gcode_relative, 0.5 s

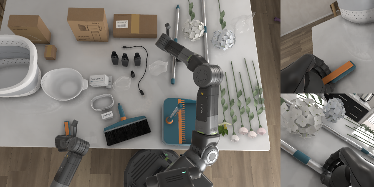R 484 -562 940, 17 -2 -99, -72 -68 -11, 14, tips 16 33 124, 21 62 125, 4 62 124, -12 61 122, -27 60 110. L 545 189 942, 20 -18 -96, -64 -77 1, 20, tips 16 -28 124, 21 -64 125, 4 -63 125, -13 -64 121, -28 -61 109. Camera 202 10 2171, 19 -20 -96, -70 -72 1

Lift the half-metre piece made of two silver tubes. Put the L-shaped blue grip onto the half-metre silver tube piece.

T1 G91 G1 X-22.4 Y19.2 Z-0.3 A1.4 B-1.0 C0.1 S0.4
T1 M100 (thumb) 0.3 -10.9 3.7
T1 M100 (index) 0.3 7.0 2.2
T1 M100 (ring) 0.2 2.9 1.4
T2 G91 G1 X-0.4 Y-0.1 Z0.2 A0.0 B0.0 C0.0 S5.2
